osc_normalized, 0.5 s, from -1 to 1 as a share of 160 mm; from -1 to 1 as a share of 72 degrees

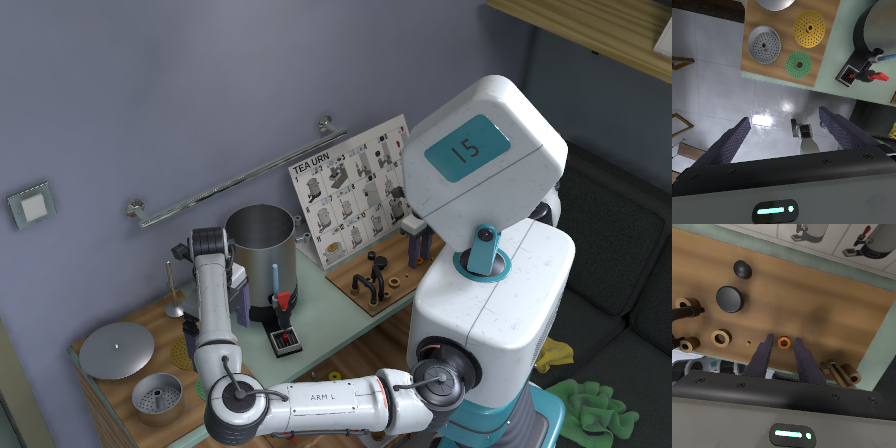R 355 -445 22, -1 0 -100, -23 -97 0, 39. L 478 240 291, 0 0 -100, 0 -100 0, 128. Base. Camera -160 923 1384, 37 -66 -65, -86 -51 1

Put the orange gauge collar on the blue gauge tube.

[0.000, 0.000, 0.000, 0.004, -0.005, 0.000, 0.83, 0.000, 0.000, 0.000, 0.000, 0.000, 0.000, -1.00, 0.000, 0.000, 0.000]
